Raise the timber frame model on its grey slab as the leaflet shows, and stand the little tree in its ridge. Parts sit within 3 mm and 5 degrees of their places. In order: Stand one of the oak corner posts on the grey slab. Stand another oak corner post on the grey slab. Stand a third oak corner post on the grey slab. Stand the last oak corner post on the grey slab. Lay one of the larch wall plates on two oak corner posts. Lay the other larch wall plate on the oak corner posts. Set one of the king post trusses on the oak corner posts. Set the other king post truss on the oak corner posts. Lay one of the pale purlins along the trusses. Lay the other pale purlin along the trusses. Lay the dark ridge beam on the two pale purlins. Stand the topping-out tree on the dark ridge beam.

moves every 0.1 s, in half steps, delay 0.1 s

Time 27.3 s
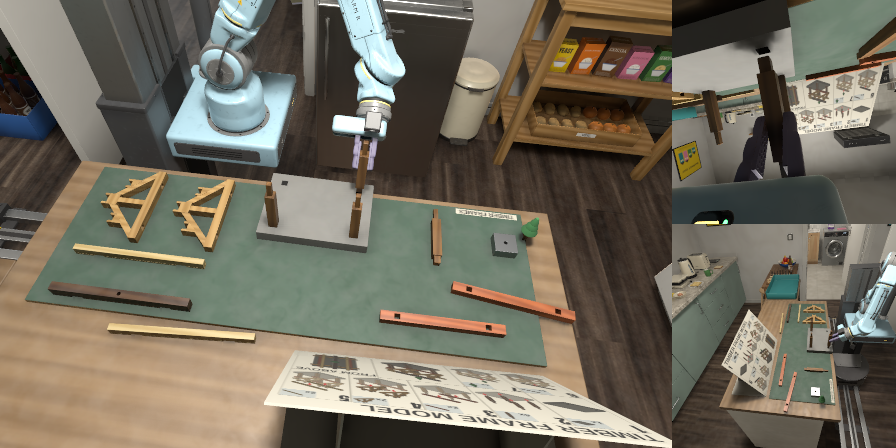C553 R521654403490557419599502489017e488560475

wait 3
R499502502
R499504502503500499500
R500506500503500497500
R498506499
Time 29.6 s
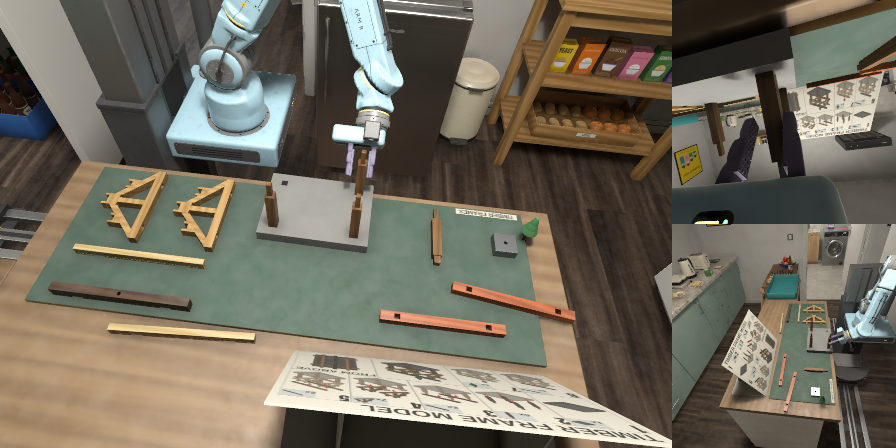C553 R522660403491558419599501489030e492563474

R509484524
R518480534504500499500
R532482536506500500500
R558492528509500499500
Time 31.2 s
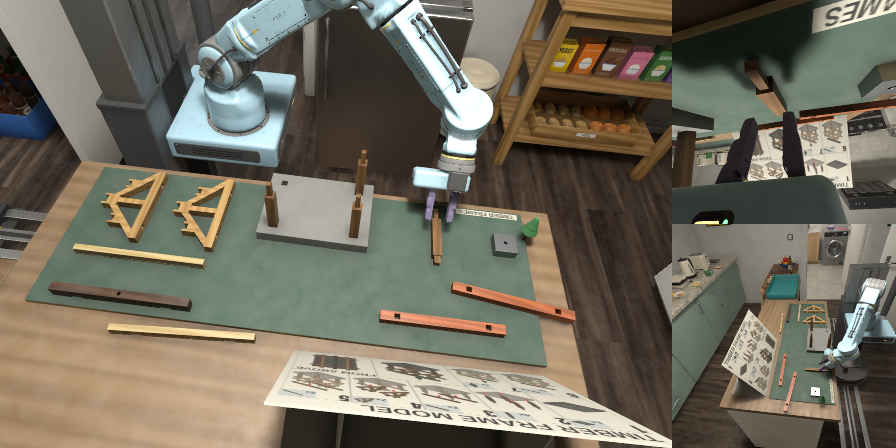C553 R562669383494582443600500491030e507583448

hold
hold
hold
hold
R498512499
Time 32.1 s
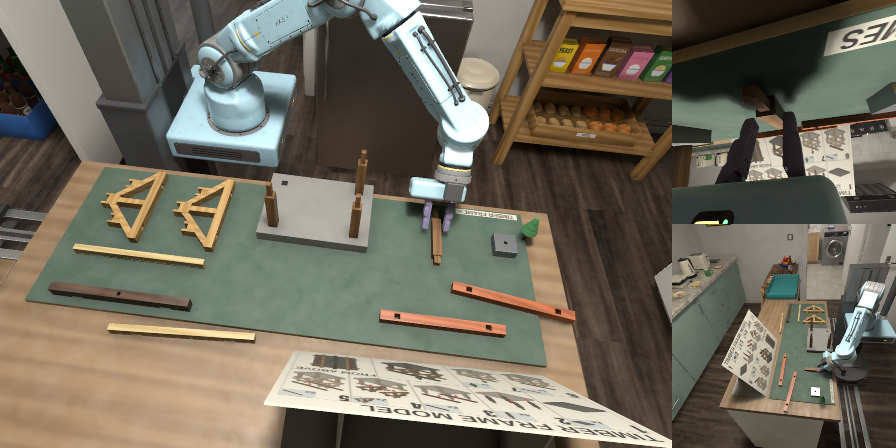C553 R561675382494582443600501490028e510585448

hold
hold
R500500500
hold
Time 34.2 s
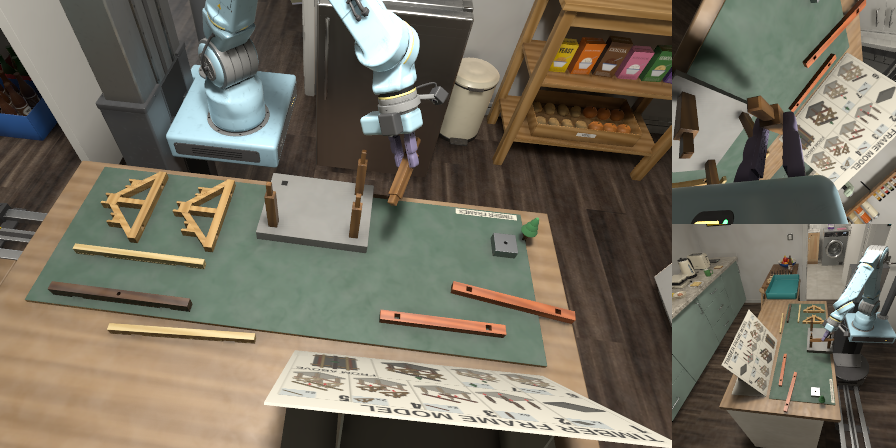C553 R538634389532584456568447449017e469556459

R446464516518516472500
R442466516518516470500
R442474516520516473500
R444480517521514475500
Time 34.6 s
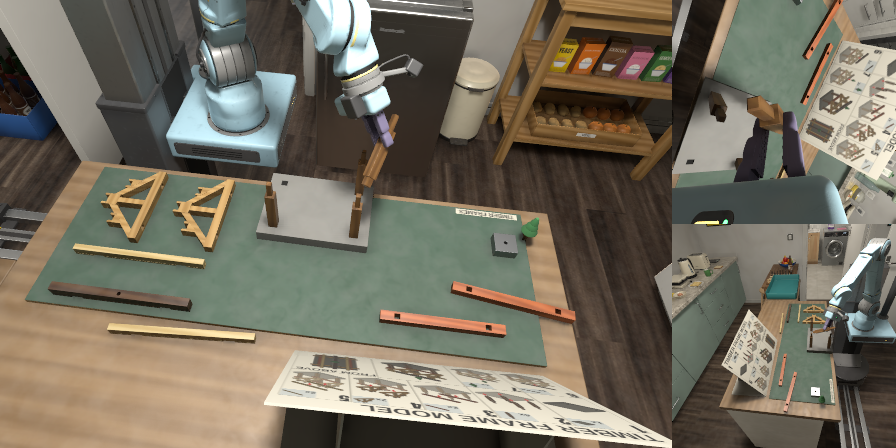C553 R524626393546581462546442432017e452550467

R441484518522514474500
R439488517522516474500
R437496517524516474500
R437504517524514474500
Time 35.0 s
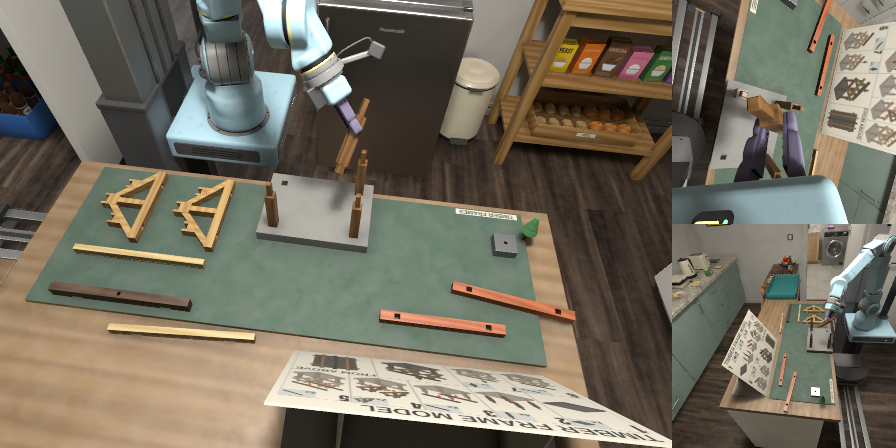C553 R513624397555577469529447420017e447549474

R437510519524514474500
R439516517525514477500
R442522516527512477500
R444530517529512478500
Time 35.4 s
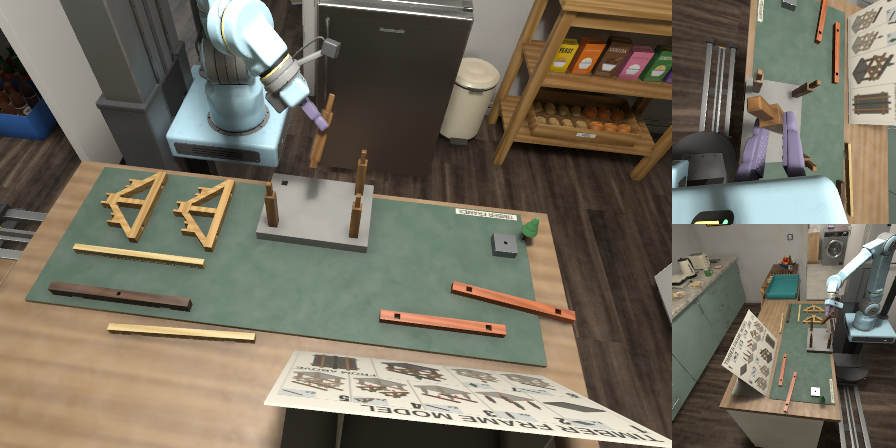C553 R498627401567570477509461408017e444548479

R446538516529512478500
R449542514529512478500
R453548514530510481500
R458552513529510482500
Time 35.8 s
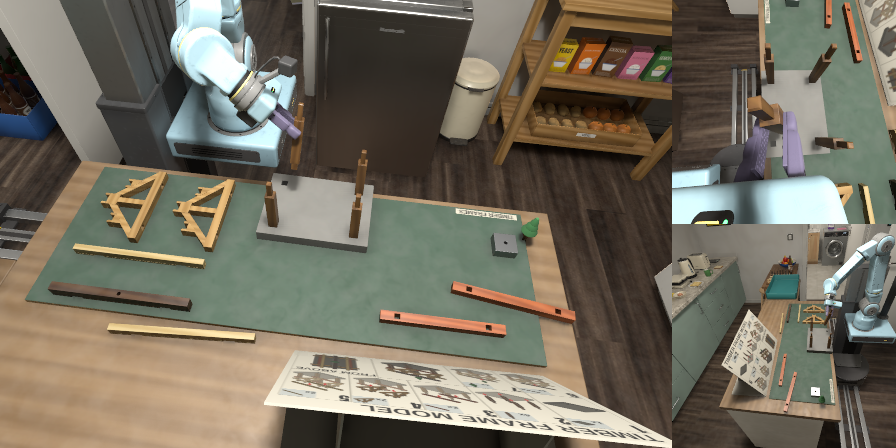C553 R486636405577563485495482402017e442549472

R465556511527508484500e477512435
R470558509522506486500
R482550504513504494500
R495540503505502497500
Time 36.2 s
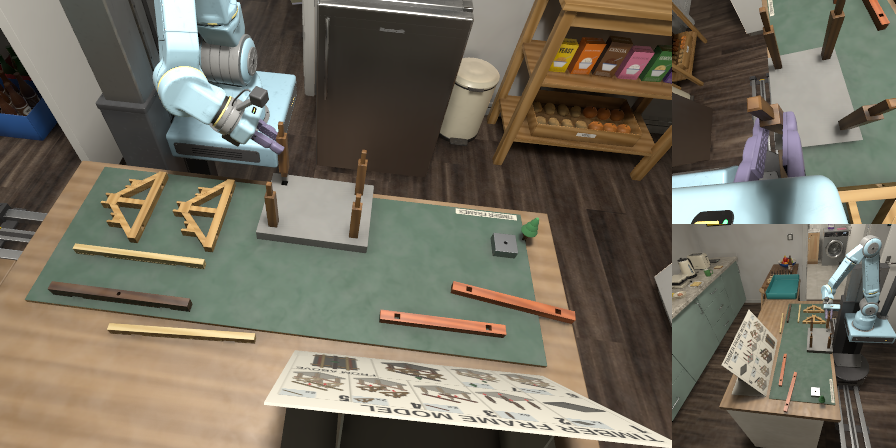C553 R480647406582557491489499401017e437552458

R499522502
R498510499
hold
hold
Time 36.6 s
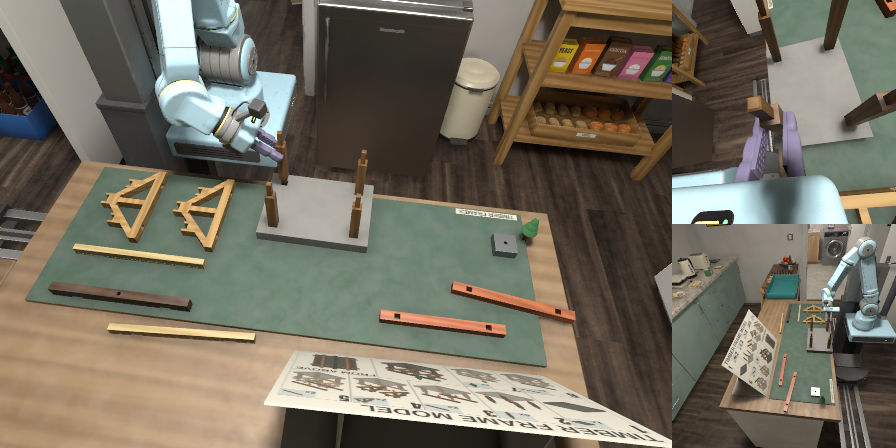C553 R480650406582557490489499401017e437553455

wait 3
R501502503502500501500
R501504503503502503500
R501506503503502503500
R502506501
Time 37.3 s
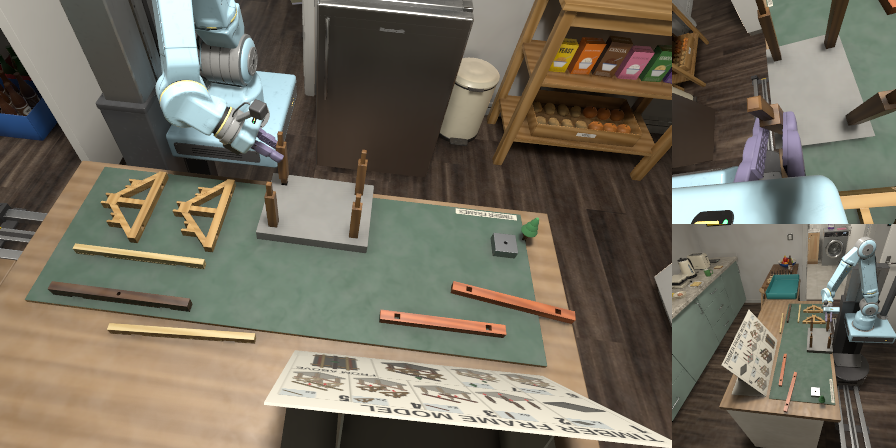C553 R480651407581558491488500401017e437553455

R502506501
R500506500
R500508500
R500510500
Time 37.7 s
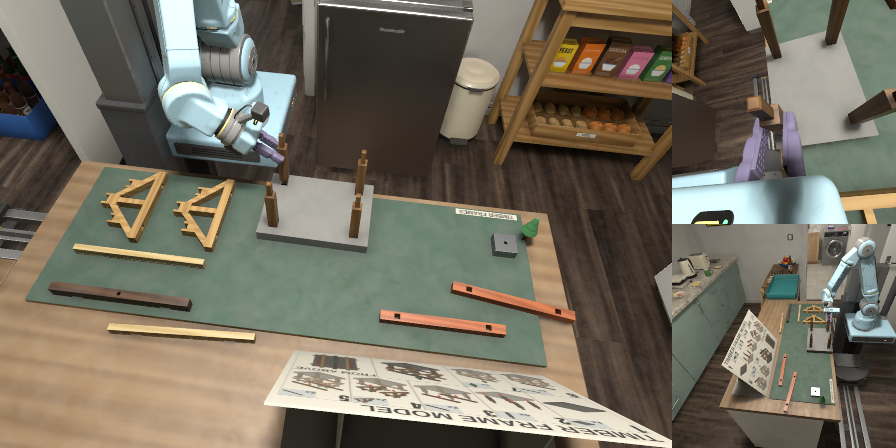C553 R480652407581558491488501401017e437553454

R500512500
R500512500
R500512500
R500510500
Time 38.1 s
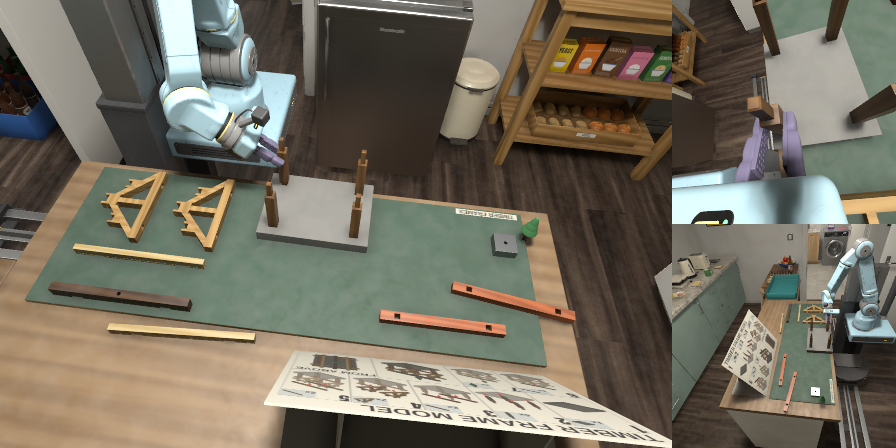C553 R480655407581558491488501401017e437554451

R500508500
hold
R500502500499500502500
hold
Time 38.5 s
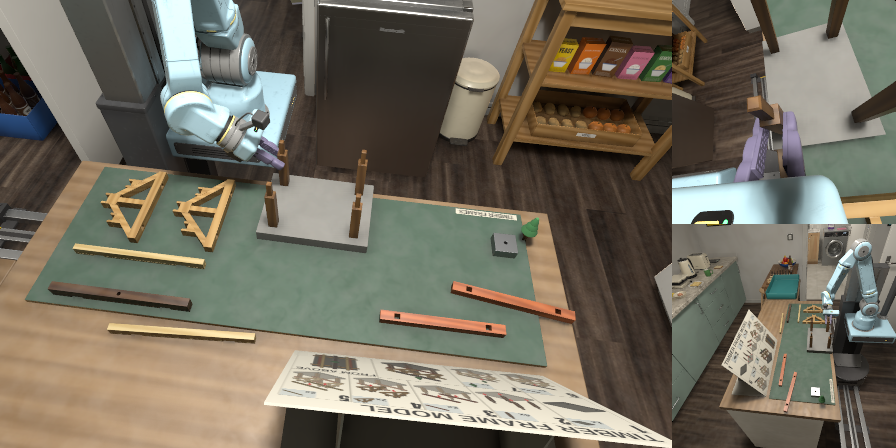C553 R480656407581558491488501401017e437555450

hold
R500502500500500500513
R498500499
R499500496
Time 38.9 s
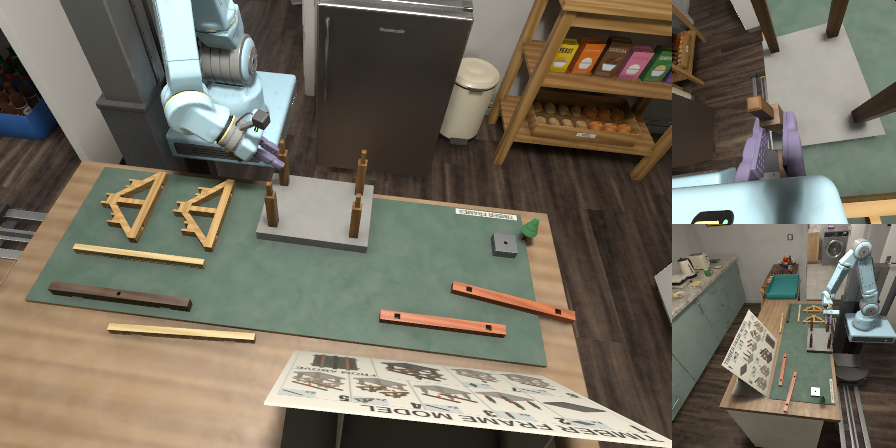C553 R480656407581558491488501401018e437555450

R497498495
R486490497
R472478501
R463460498501500503500
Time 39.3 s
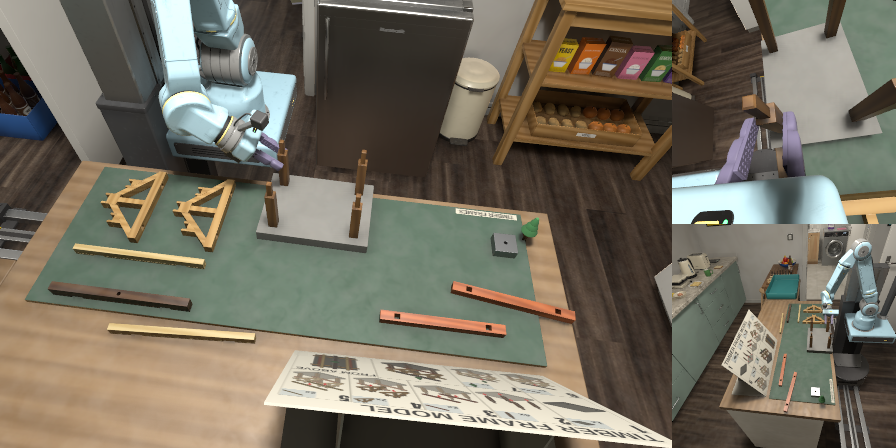C553 R479655406581558491488501401030e436555451

R460446487
R484436465501500503500
R519436443501500504500
R549446430
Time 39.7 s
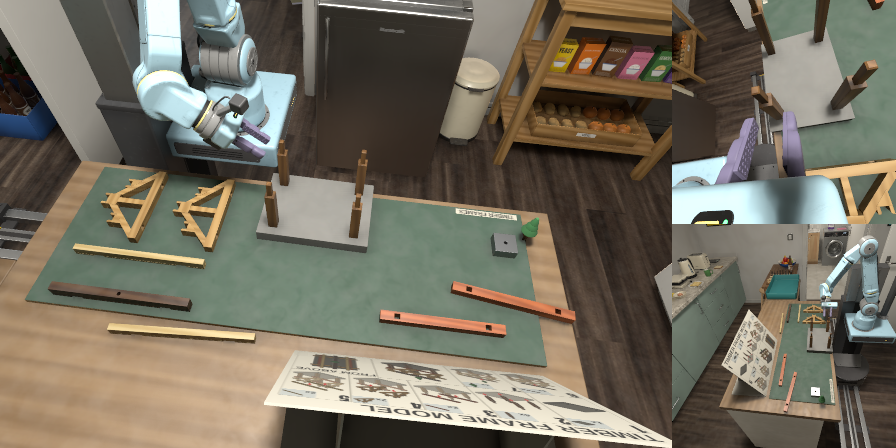C553 R473643401579560491488501401030e437551460

R562460428501500504500
R572472425502500507500
R576482426499500508500
R577492427499500510500e519520445
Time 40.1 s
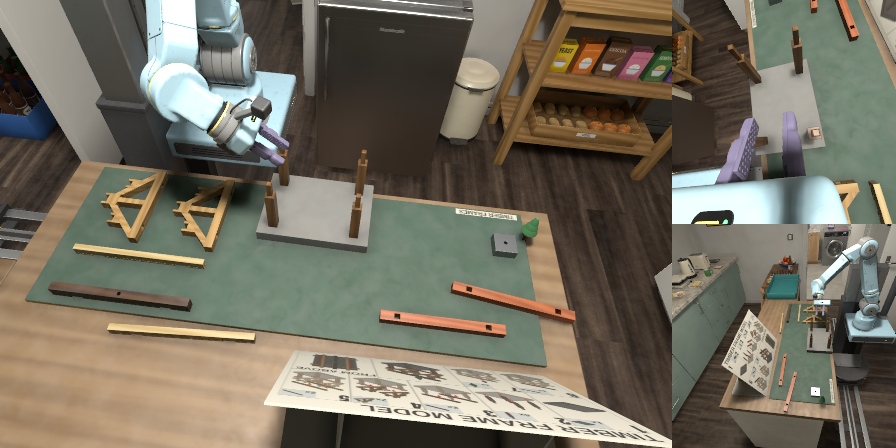C553 R485635387577563492488502401030e440553455

R579500428501500511500
R581508428501500509500
R583514431501500509500
R580518432501500511500
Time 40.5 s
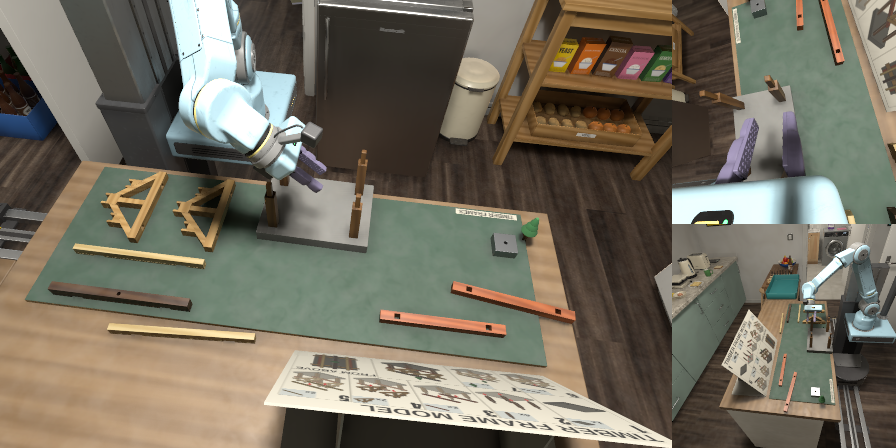C553 R504635370571570493489501401030e448560439

R582524433501498511500
R581530435501498511500
R579534436499500510500
R576540439499500510500
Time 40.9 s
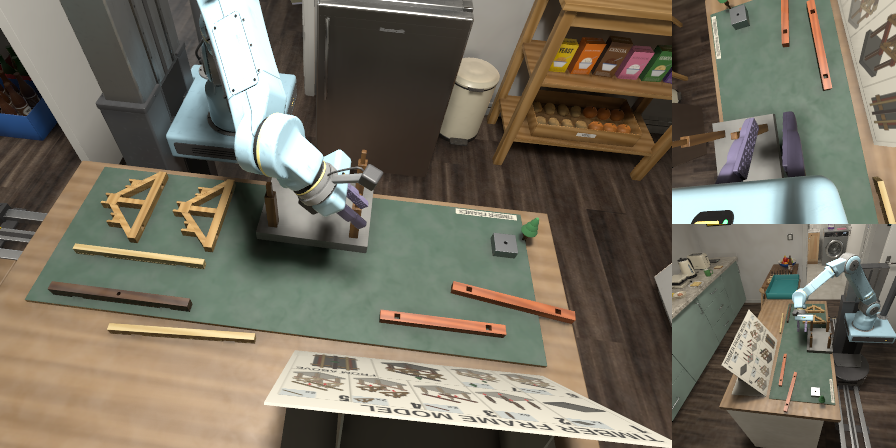C553 R522639355566575494490501401030e461571426

R578546438501500511500
R577550440501500509500
R574554443500500506500
R569562445500500506500
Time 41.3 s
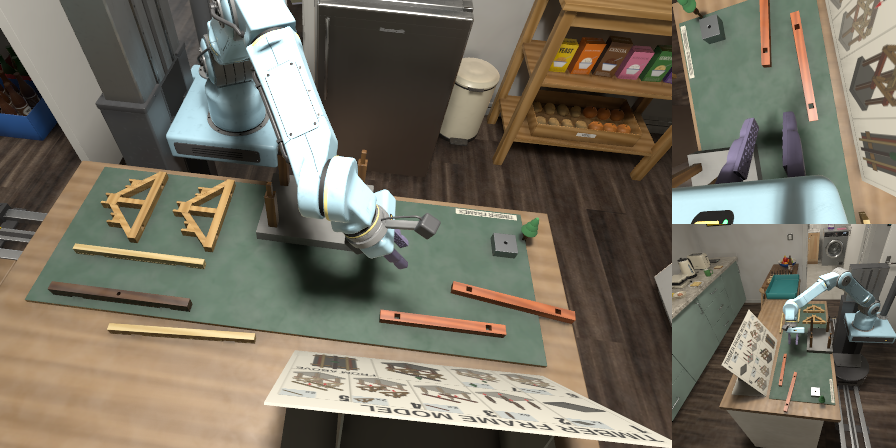C553 R538649342560580495490501401030e476588413

R568566449500500506500
R559570457
R548570464499500502500
R529556478
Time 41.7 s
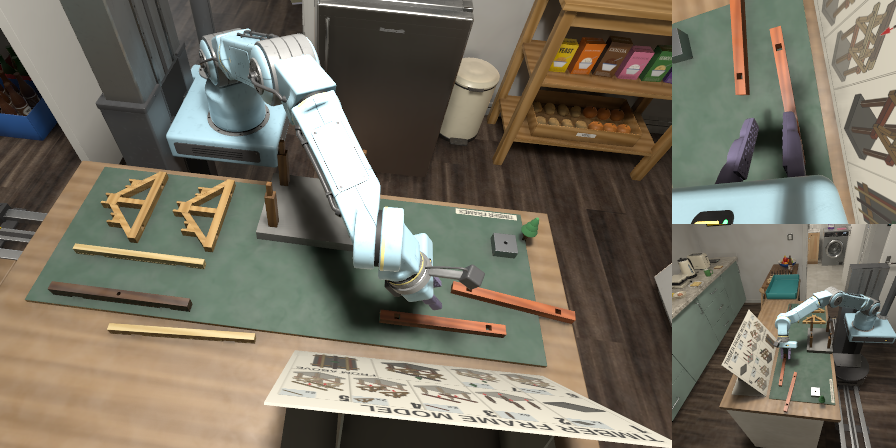C553 R551661332557582495490501401030e485605406

R514542490
R503520497
R501508498
hold
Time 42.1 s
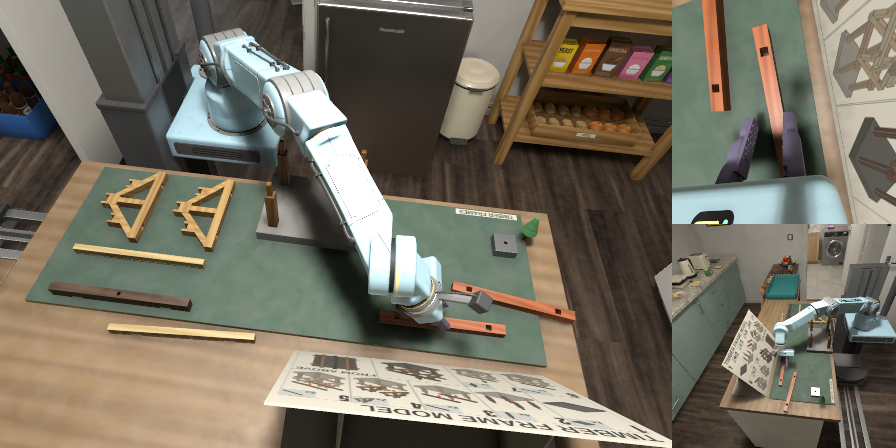C553 R555670329557582495489501401030e488616403

hold
R500502500
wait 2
R500510500497498501500
R500520500
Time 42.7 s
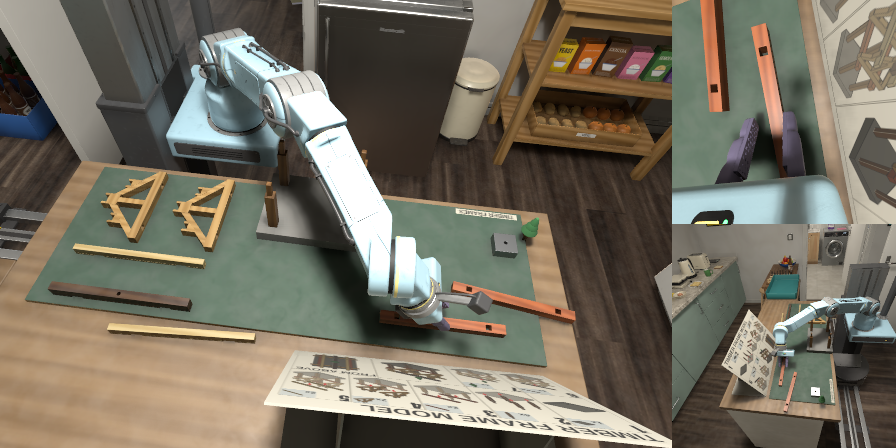C553 R555670329557582495490501401030e488616403

R499528502
R499528504500500500470
R501516504
hold
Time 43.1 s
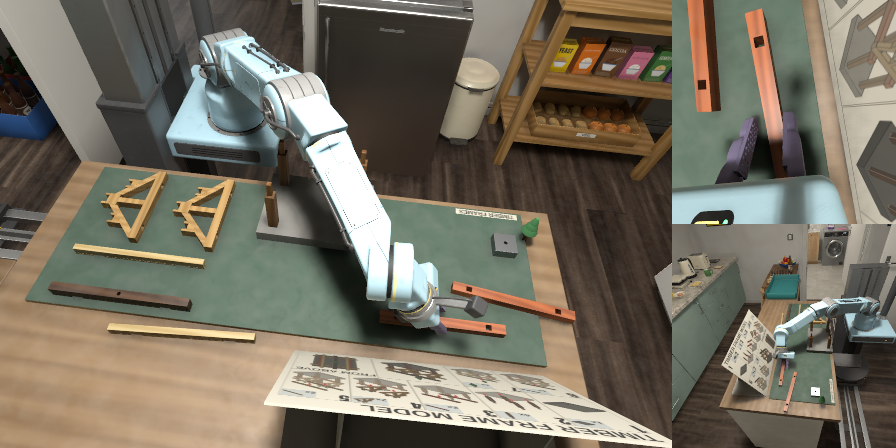C553 R555676330557582494490500400026e488617403

hold
hold
R500500500
hold
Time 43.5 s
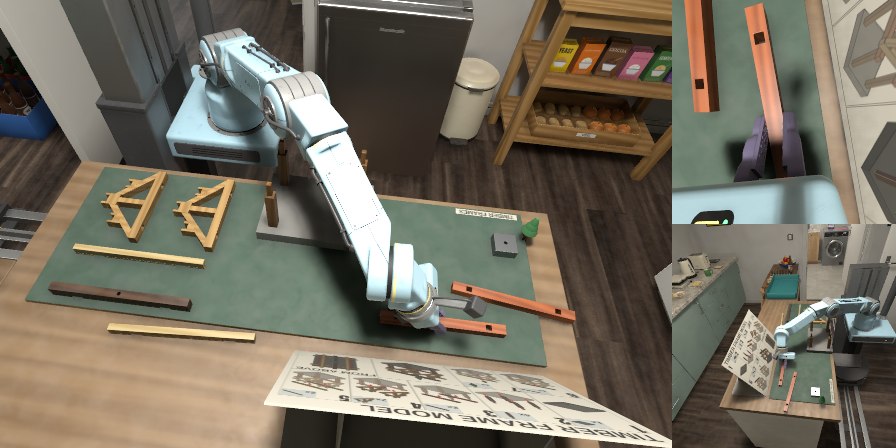C553 R555676330557582494490500400017e488617403

hold
R500484500
R497468503
R489450513
R482438523
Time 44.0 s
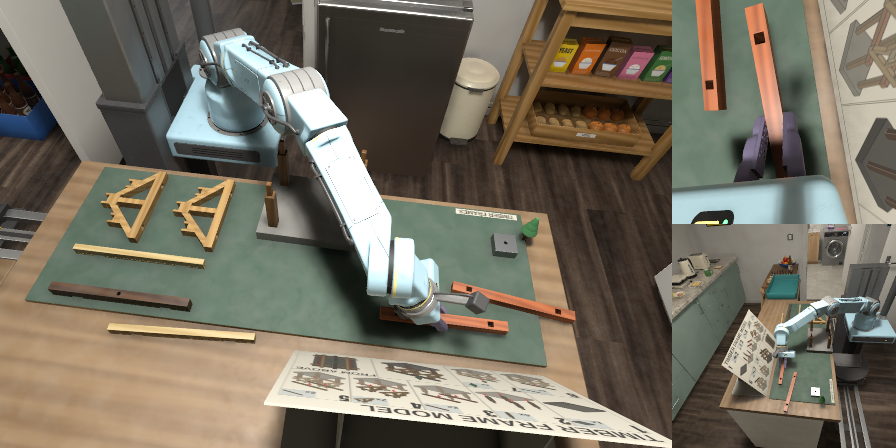C553 R554670331557582494490500400017e488612404

R470430538
R461428552e460398543
R454428561
R451432564
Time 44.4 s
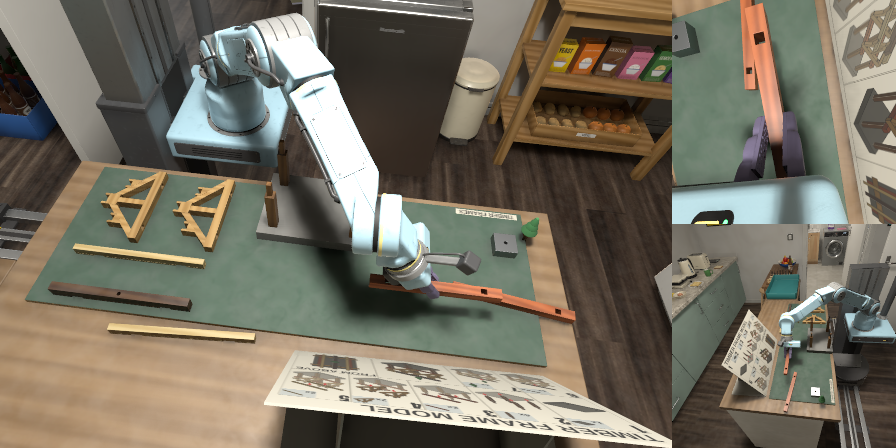C553 R547656340557582494490499400017e483596411

R452438566502502501500
R449440569
R445446570
R443452574
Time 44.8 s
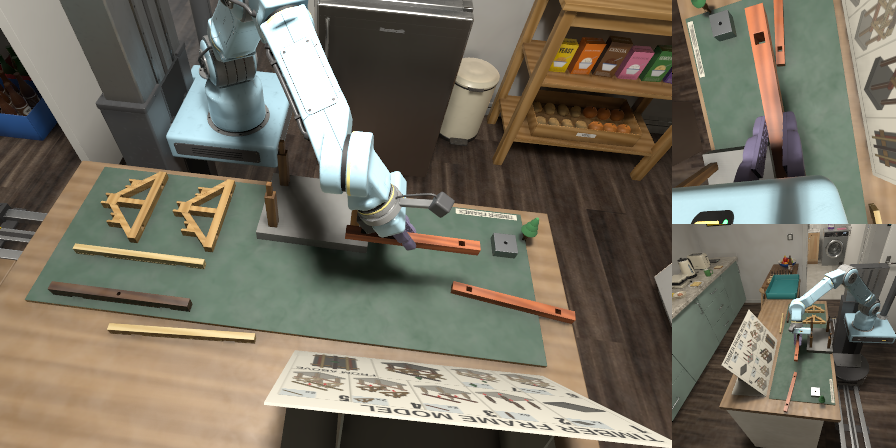C553 R535641357557582494489500401017e470572428

R445458576
R445462576
R440466579
R440474579
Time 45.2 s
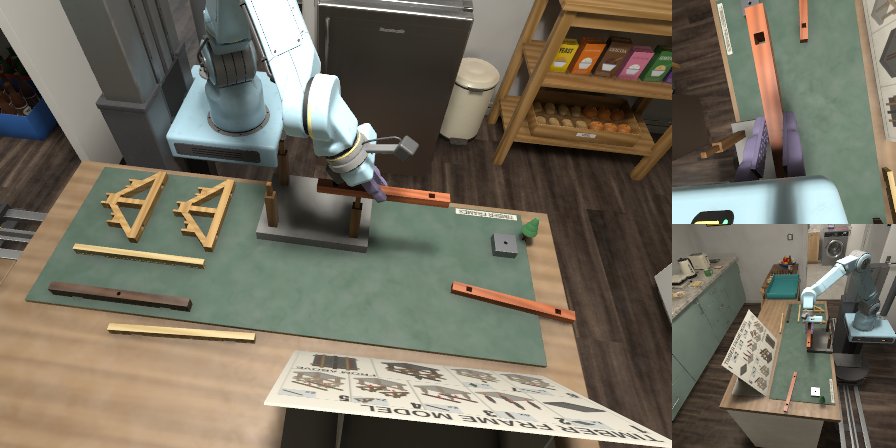C553 R522633374557582494489500401017e461559444

R439482581
R438490583502502501500
R439500581
R441510579
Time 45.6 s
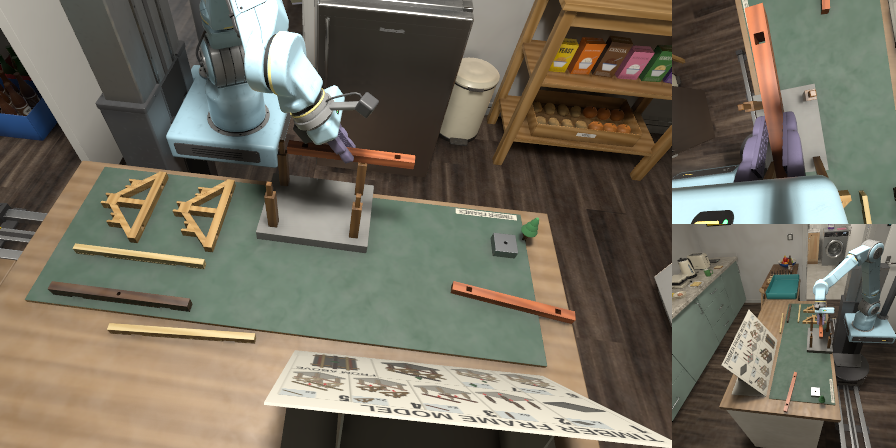C553 R509631392556582493488500401017e451552462

R449520569
R458528555
R475530532
R490526511
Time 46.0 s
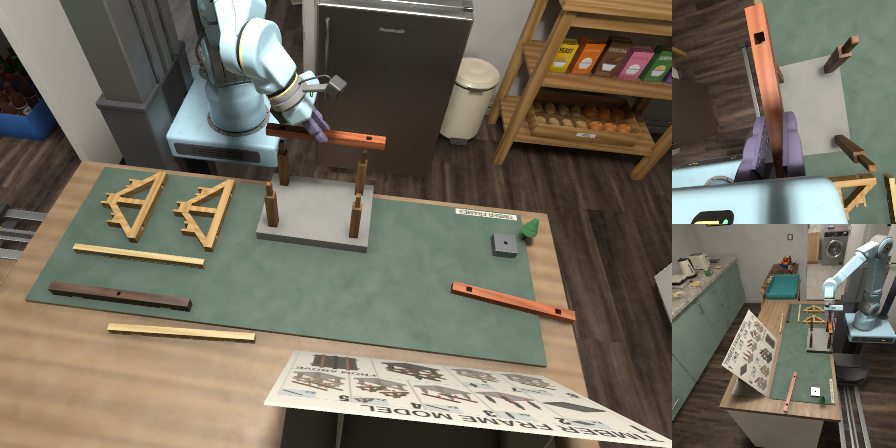C553 R500636404556582493489500401017e447549471

R497518501
R500508500
hold
hold
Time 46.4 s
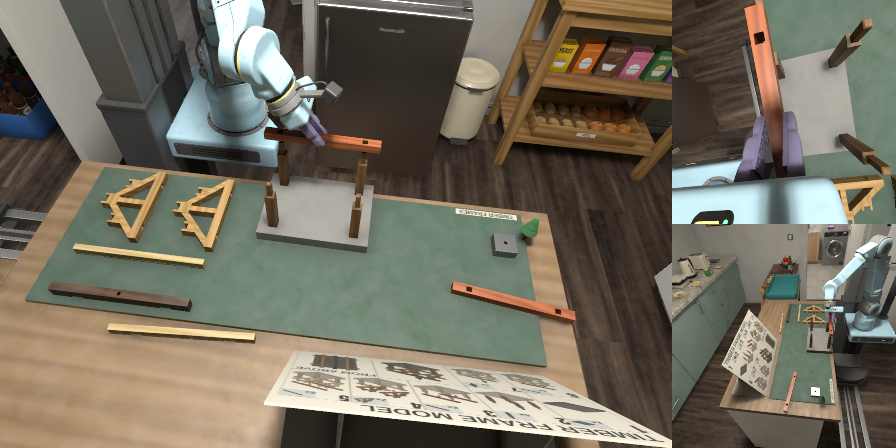C553 R499639404556583494489500401017e447550470

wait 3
R499502502
R501504503498500499500
R502506501
R500506500
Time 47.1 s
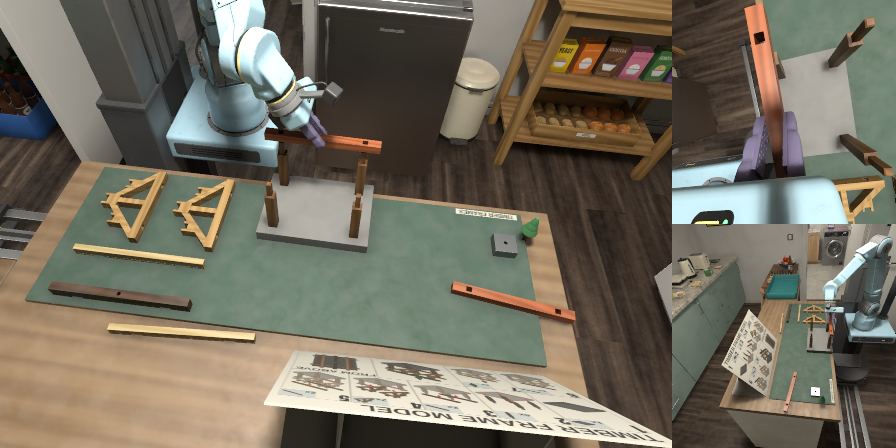C553 R500639405556582493489499401017e448550470

R500506500
R500506500
R500508500
R500510500
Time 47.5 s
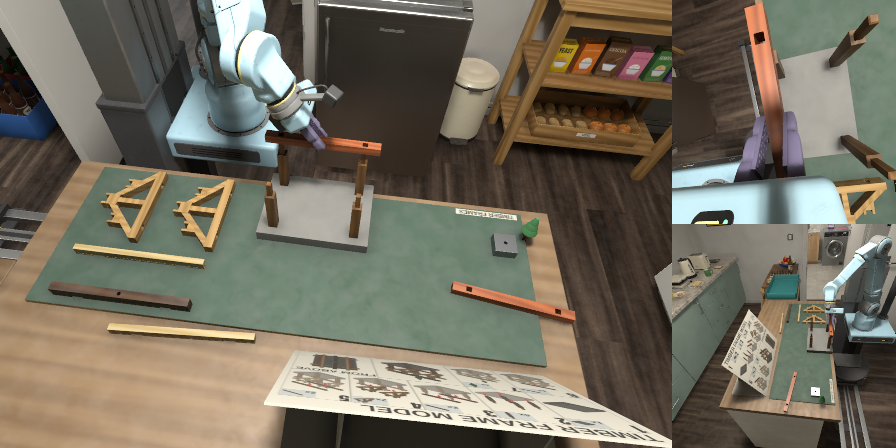C553 R499641405556582493489500401017e448550469

R500510500
R500510500500498500500
R500512500
R500512500
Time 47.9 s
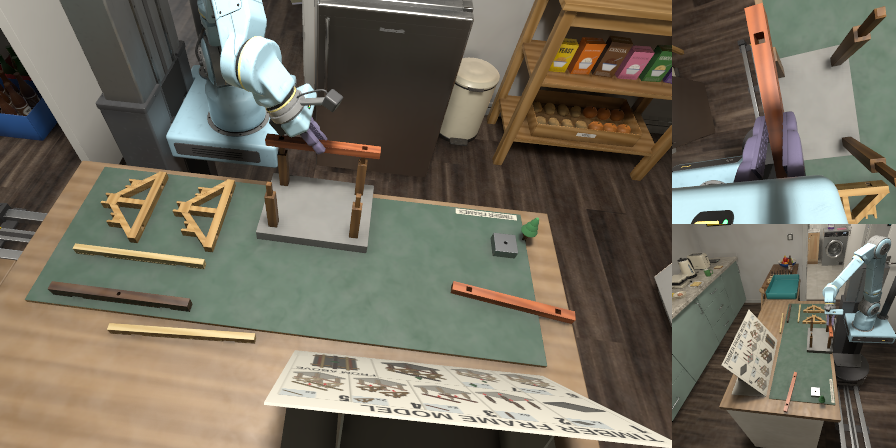C553 R499643404556582494489500401017e448550467

R500512500
R500510500
R500510500
R500510500
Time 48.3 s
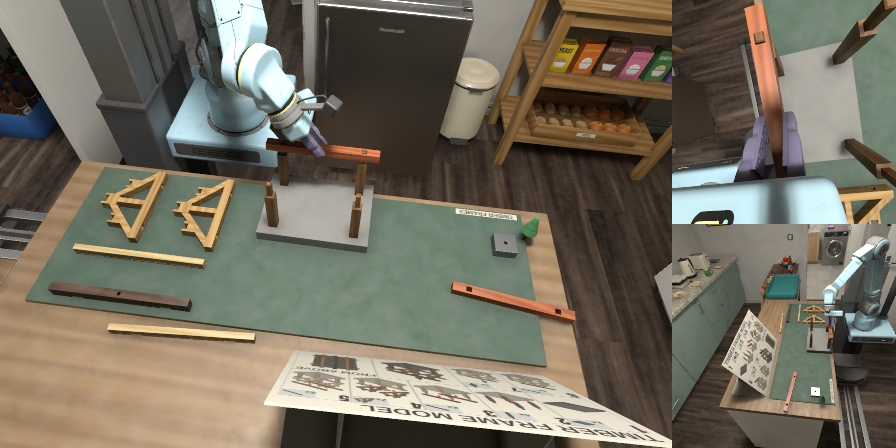C553 R500646405556582494489500401017e449551465

R500512500
R500512500
R500508500
hold
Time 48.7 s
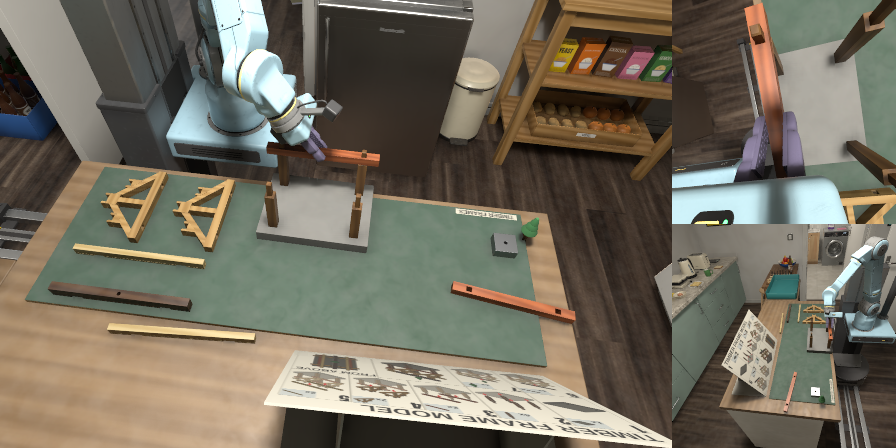C553 R500648405556582494489500401017e450551464

hold
R500502500500500500513
R499500497
hold
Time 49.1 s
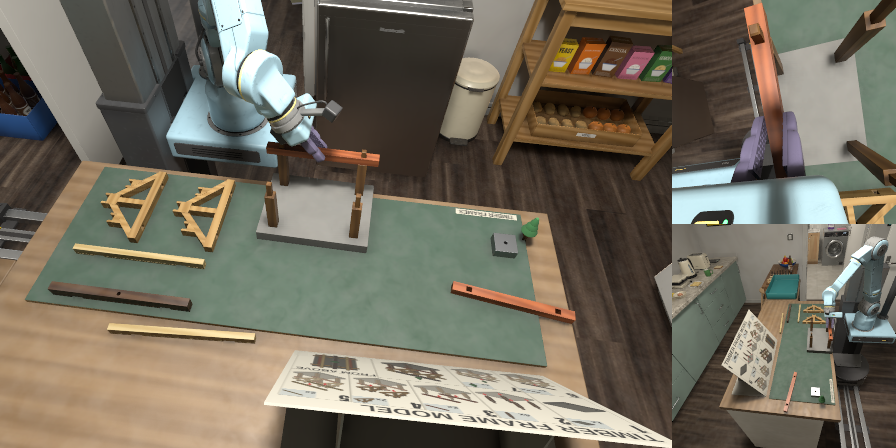C553 R499648404556582494489500401029e450551464

R497496495
R491486497
R484474499
R494470492
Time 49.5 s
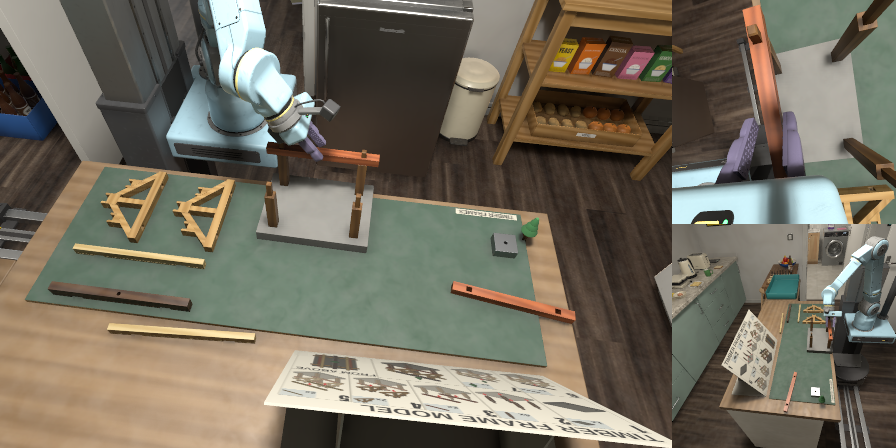C553 R497645404556582494489500401030e448551466

R513472479500502500500
R543480462
R566488448500502500500
R582500439500504500500e532520437
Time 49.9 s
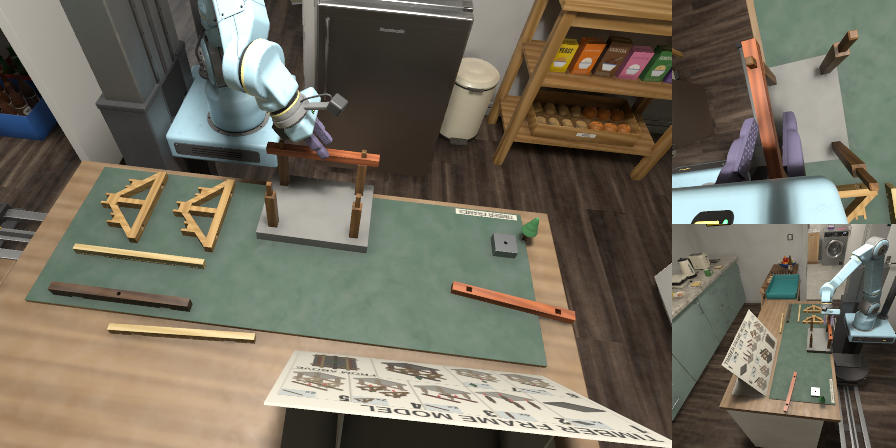C553 R506640396556582493488500401030e452552461

R587504436
R586508434500504500500
R589514435501506498500
R589518435
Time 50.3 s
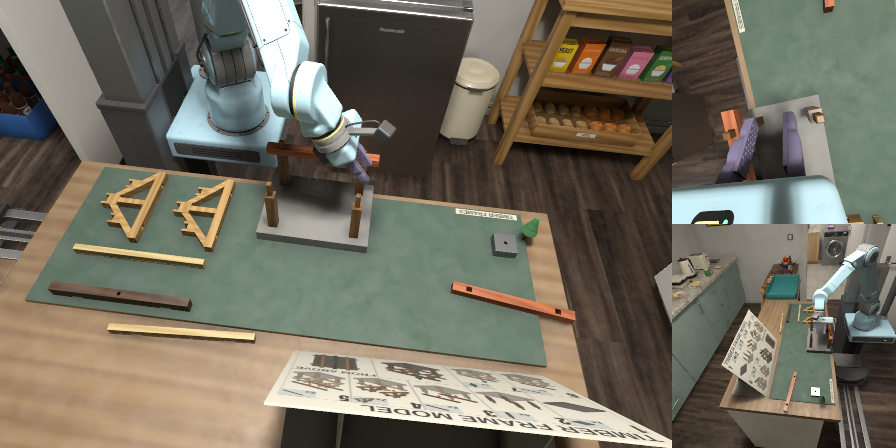C553 R522641384556583492485500401030e458556450

R589520437498504499500
R586524438498506499500
R586528438498506499500
R584530440498506499500
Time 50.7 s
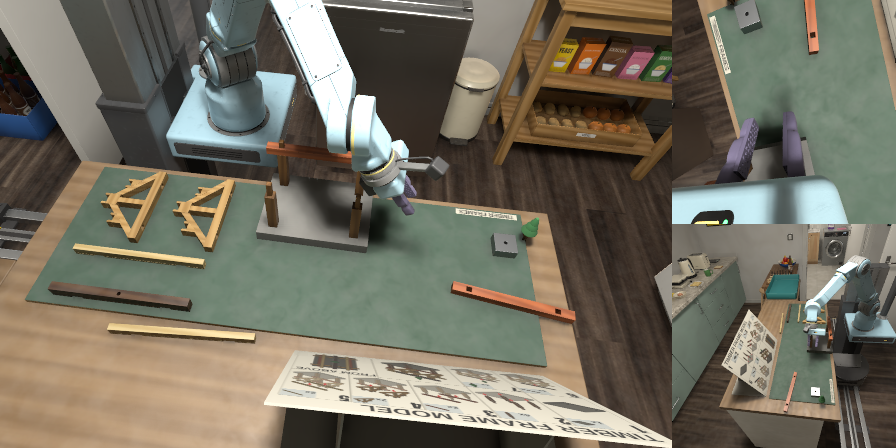C553 R542646370556582490482501402030e472566438

R585534442498506499500
R586538440
R583540442501504498500
R581544441501504498500
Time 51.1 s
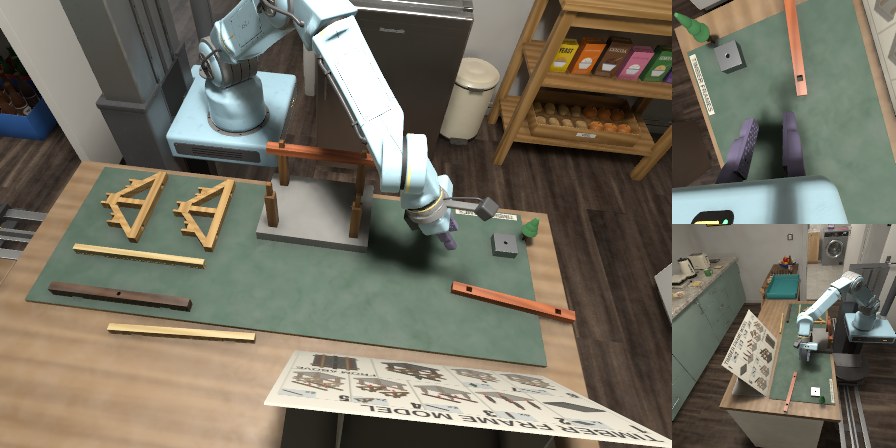C553 R562655355556582488477501403030e491586425

R580548445498504499500
R569550452
R560548461
R542542470
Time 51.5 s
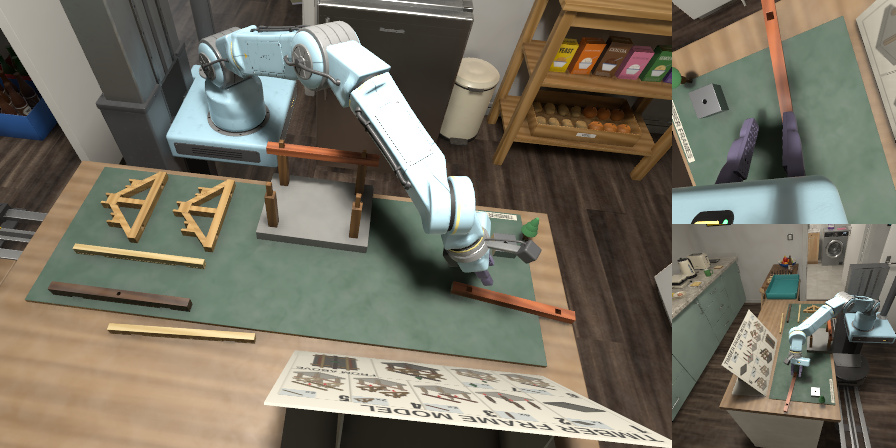C553 R578665345555582487476501403030e502609417

R523534482
R511520493
R503508497
hold
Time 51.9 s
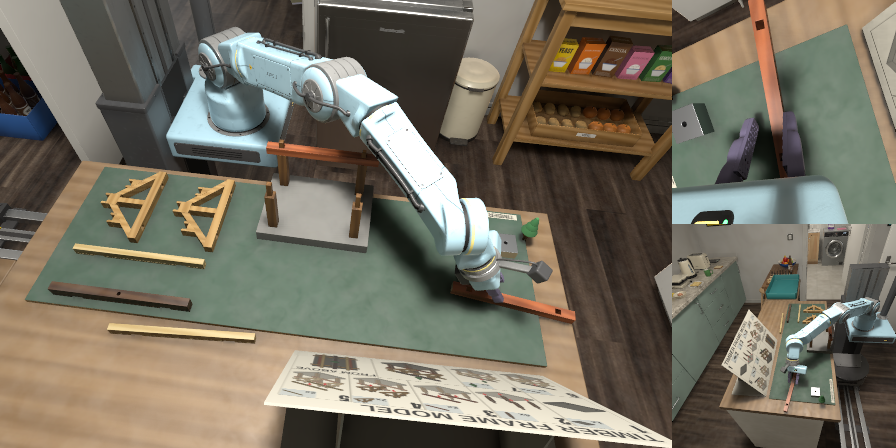C553 R581670342556582486475500403030e504616414

R500502500
hold
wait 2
R500510500500502500500
R500522500
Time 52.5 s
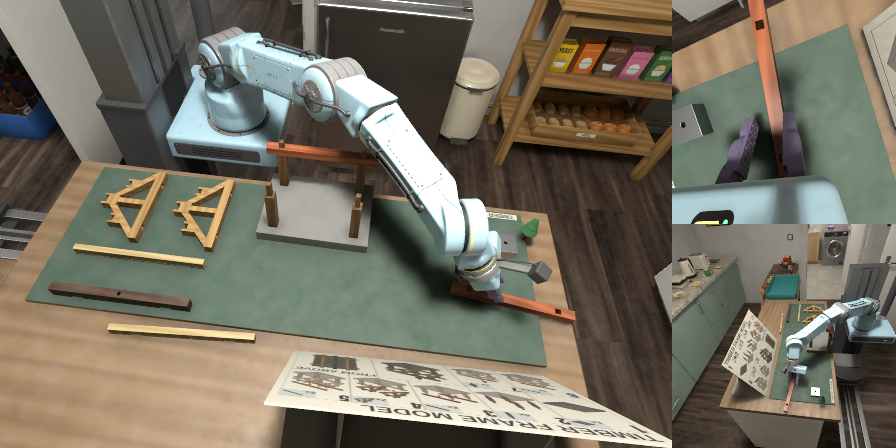C553 R581670342556582486475500403030e504616414

R502528501
R501526503502500501470
R501516504
hold
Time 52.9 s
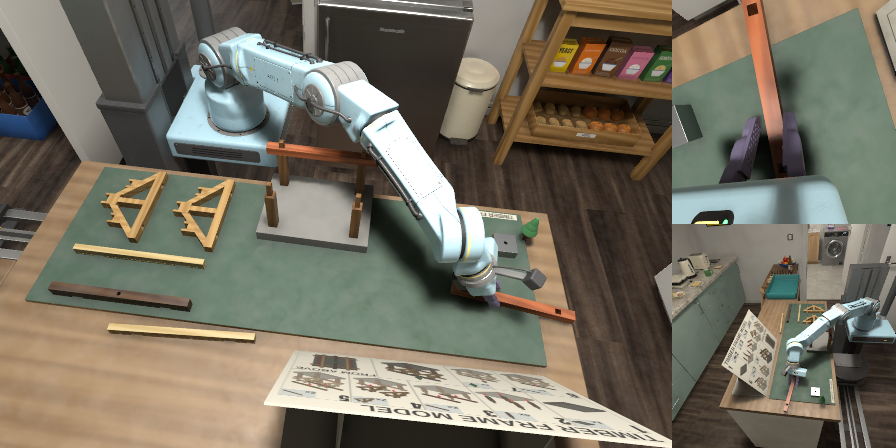C553 R581676343555582486475501403018e505618414

hold
hold
R500500500
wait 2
R500484500
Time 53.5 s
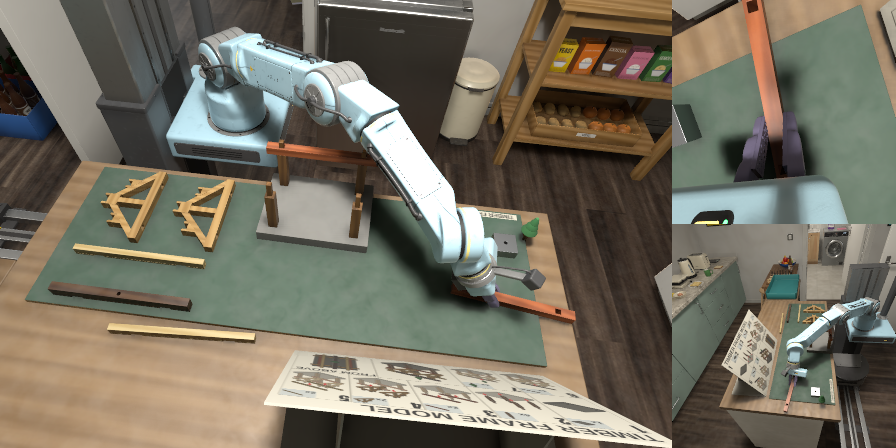C553 R581676343555582486475501403017e505618414

R497466501
R485452508
R468446513
R445440519500498500500
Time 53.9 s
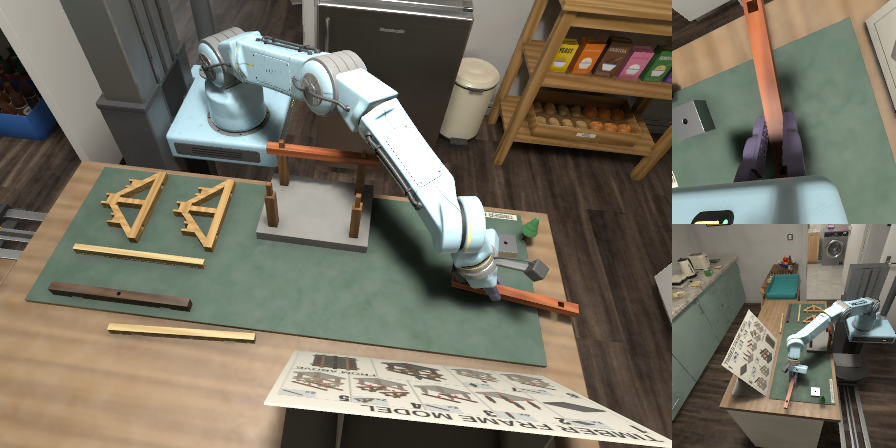C553 R578667345555582486475501403017e503609416

R426440526e444398523
R416440529500498500500e435398524
R414444530500496500500
R413450532500494500500
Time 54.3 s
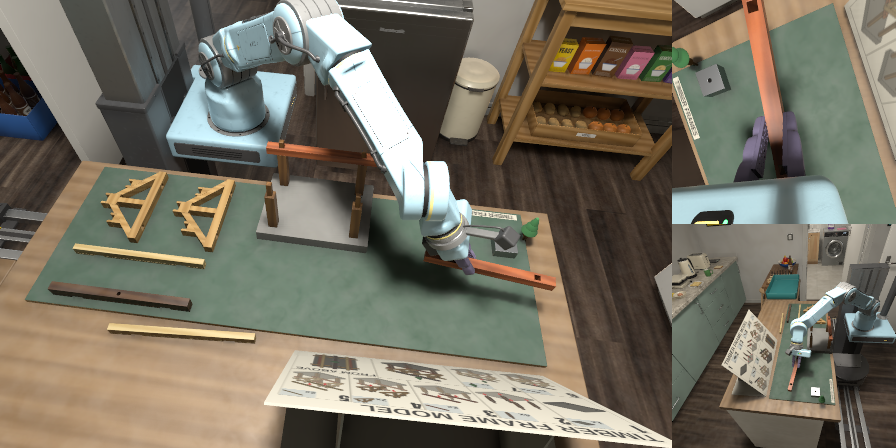C553 R561654351556582487477500403017e489588422

R409452533502494501500
R409454533502496501500
R408458534501496503500
R408462536499494502500
